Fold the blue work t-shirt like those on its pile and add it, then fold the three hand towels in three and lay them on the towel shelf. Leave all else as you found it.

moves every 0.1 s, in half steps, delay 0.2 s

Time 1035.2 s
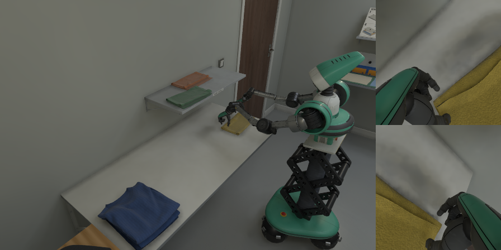C533 R603784751509599495417511554032t515514624i515579625m506543574r490541565l479539559e696734704 L568784702508599492573489432032t515485624i515421626m507456574r490460566l479461559e622736614

R500522498 L502522500
R500518500 L500520500
R500516500 L500516500
R500510500
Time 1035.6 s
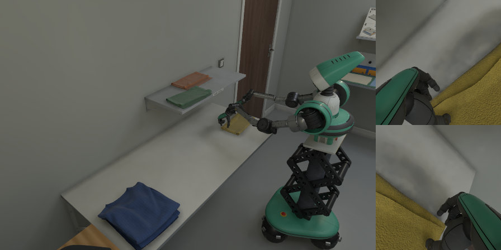C533 R603788751509599495417511554032t515514624i515579625m506543574r490541565l479539559e695734703 L568788702508599492573489432032t515485624i515421626m507456574r490460566l479461559e623736615

hold
hold
Rt500504500i500498500 L500504500t500497501i500503500
R504508498t500506500i500495500 L502504500t500495501i500505500
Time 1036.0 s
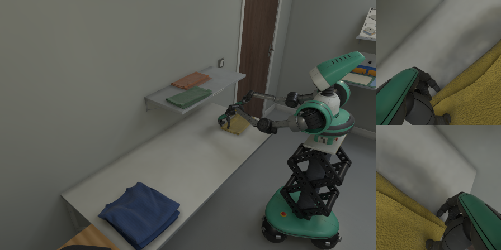C533 R602789751509599495417510554032t515514624i515579625m506543574r490541565l479539559e694733703 L568790702508599492573489432032t515485624i515421626m507456574r490460566l479461559e623736615

R506508497 L504504498t501495500i500505500
R506508497 Lt501495500i500506500
R506508499t500504500i500496500 L502506496t501495500i500506500
R504508500t500504500i500496500 Lt501495500i500506500
R504508500498500500500i500496500 L502506498t501495500i500506500
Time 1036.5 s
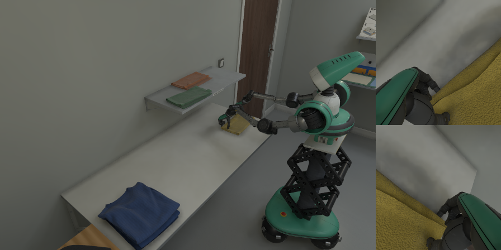C533 R603789750509599495417510554027t514517624i515575625m506543574r490541565l479539559e695734703 L568790702508599492573489432026t514482625i515427626m507456574r490460566l479461559e623736615

R506508499t500504500i500496500 L502506498t501494500i500506500
R506508499i500496500 L502506496i500506500
Rt500504500i500496500 Lt501494500i500506500
R504510500i500496500 L502506498t501493500i501506500
